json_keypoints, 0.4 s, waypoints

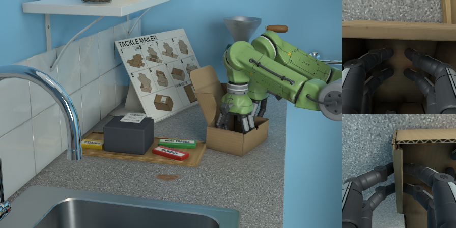R 473 -25 40, 17 -3 -98, 18 98 0, 4, tips 19 -10 143, 18 10 142, -18 10 143, -18 -10 143. L 485 88 18, 0 0 -100, 99 -17 0, 15, tips 19 15 147, 18 -16 147, -18 -16 147, -18 16 146. Base. Camera 121 1424 532, 37 -88 -30, -92 -40 1
{"right": {"points": [452.8, -20.7, 158.7, 471.0, -36.7, 40.5, 475.4, -12.8, 40.4], "thumb": [18.9, -10.3, 143.2], "index": [18.4, 10.0, 142.4], "middle": [-18.4, 9.8, 142.6], "ring": [-18.4, -10.0, 143.1]}, "left": {"points": [485.1, 88.0, 137.6, 502.6, 84.9, 17.7, 468.4, 90.9, 17.6], "thumb": [18.5, 15.0, 146.8], "index": [18.4, -15.8, 146.6], "middle": [-18.4, -15.6, 146.5], "ring": [-18.4, 15.6, 146.2]}, "base": [0.0, 0.0, 0.000]}

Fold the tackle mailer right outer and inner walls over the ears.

{"right": {"points": [454.5, -20.5, 160.6, 471.9, -38.4, 42.4, 477.0, -10.6, 42.4], "thumb": [18.9, -13.0, 143.3], "index": [18.4, 11.4, 142.7], "middle": [-18.4, 11.2, 142.7], "ring": [-18.4, -12.3, 143.6]}, "left": {"points": [485.2, 91.0, 123.3, 501.3, 88.1, 3.3, 468.9, 93.8, 3.3], "thumb": [18.5, 15.0, 147.1], "index": [18.4, -14.1, 147.6], "middle": [-18.4, -13.0, 147.0], "ring": [-18.4, 15.7, 146.2]}}
